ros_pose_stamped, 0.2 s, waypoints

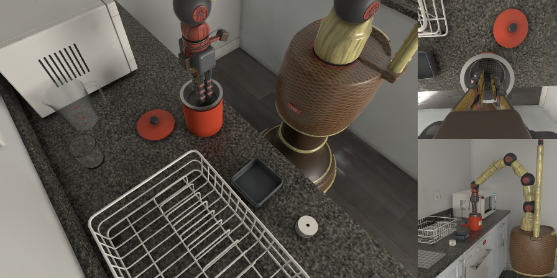R 557 -127 1056, -1 0 -100, -7 -100 0, 16. Base. Camera 888 324 1666, -33 -43 -84, -75 66 -4
pose: {position: {x: 0.5574, y: -0.1270, z: 1.0563}, orientation: {x: -0.999, y: 0.034, z: 0.003, w: 0.000}}
gripper: {position: 0.0157}
base: {forward: 0.0000, left: 0.0000, turn_left: 0.000}

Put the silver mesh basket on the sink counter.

pose: {position: {x: 0.5566, y: -0.1275, z: 1.0868}, orientation: {x: -1.000, y: 0.030, z: 0.006, w: -0.002}}
gripper: {position: 0.0100}
base: {forward: 0.0003, left: -0.0009, turn_left: 0.000}
